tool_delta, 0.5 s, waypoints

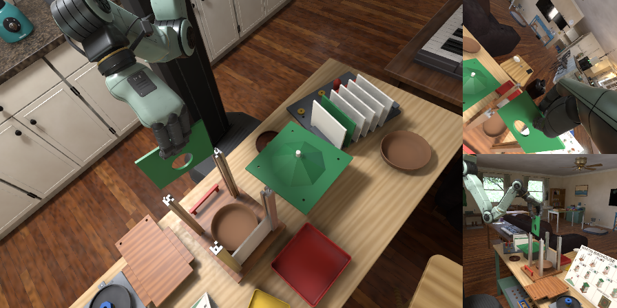R -201 446 314, -12 98 -18, 76 -3 -64, 0, tips 20 48 148, 25 70 150, 4 65 149, -16 66 146. Base. Camera 915, -15 85 51, 98 18 0

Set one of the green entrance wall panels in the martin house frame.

R500500502495500490499t500513495i501492498m501493497r500501500 B500500500
